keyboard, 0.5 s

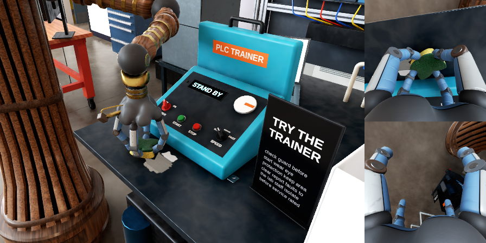R -876 244 466, 0 100 0, 92 0 38, 195, tips 0 -110 179, 109 0 179, 0 109 179, -109 0 179. L -124 522 694, 0 100 0, -99 0 15, 57, tips 0 38 178, 31 0 175, 3 -39 178, -37 0 177. Camera 546, 0 53 85, 100 0 0

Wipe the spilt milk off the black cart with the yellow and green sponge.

L> d49 f1 s34 x15 thumb 0 2 0 index 2 0 2 middle -1 -1 1 ring -2 0 0
